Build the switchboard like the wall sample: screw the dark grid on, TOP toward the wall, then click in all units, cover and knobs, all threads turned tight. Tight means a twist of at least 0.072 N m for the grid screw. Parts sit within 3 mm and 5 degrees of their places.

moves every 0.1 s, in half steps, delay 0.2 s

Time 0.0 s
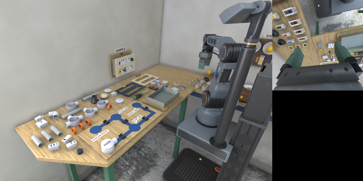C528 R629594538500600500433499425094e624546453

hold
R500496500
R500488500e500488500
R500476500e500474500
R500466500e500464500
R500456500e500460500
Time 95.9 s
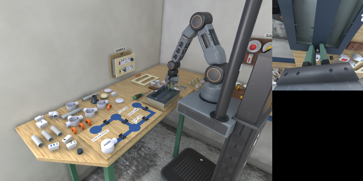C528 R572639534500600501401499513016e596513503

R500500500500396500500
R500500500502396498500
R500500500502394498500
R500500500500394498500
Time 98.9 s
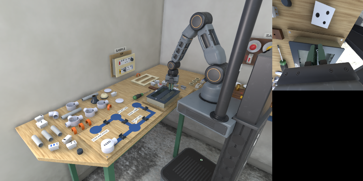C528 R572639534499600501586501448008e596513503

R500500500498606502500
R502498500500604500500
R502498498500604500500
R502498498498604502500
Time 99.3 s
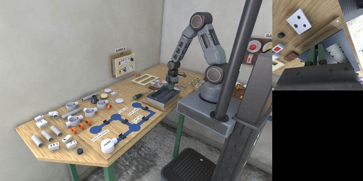C528 R571639534499600501522501402008e596513503

R502498498498604502500
R502498498498606502500
R502498498498606502500
R502498498498604500500
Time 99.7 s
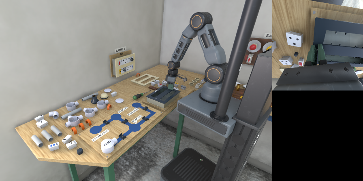C528 R571639534499600501445500417008e596513504

R502498496498604500500
R500498496498606502500
R500498496498604502500
R500498496498604502500
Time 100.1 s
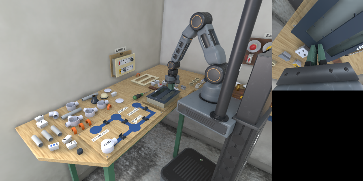C528 R572639534500600501402500482008e596513504

R500498496498606502500
R500498496500606502500
R500498496500604502500
R498498496498604502500
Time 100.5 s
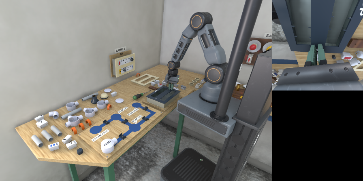C528 R572639534500600501419499558008e596513504

R498498496498604502500
R498498498500604502500
R498498498500604502500
R498498498500604502500
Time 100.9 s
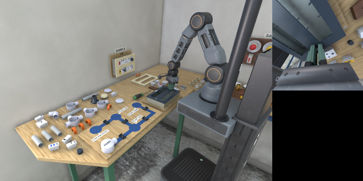C528 R572639534500600501475499597008e596513504

R498498498500600502510
R498498498500568502508
R498498498500534502500
R498498498500514502500
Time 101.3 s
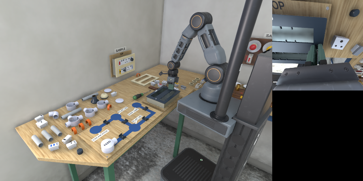C528 R572639534500600501548499588008e596513503

hold
hold
hold
hold
R500500500500454500500
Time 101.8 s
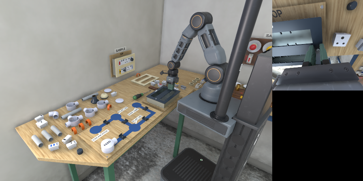C528 R572639534500600501556500583016e596513503

R500500500500410500500
R500500500500396500500
R500500500502394498500
R500500502502394498500
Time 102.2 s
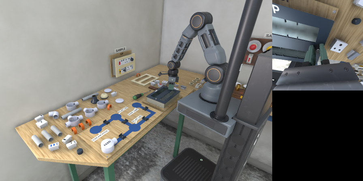C528 R572639534499600500506500600016e596513503

R500500500500394498500
R500500500500394498500
R500500500500394500500
R500500500500396500500
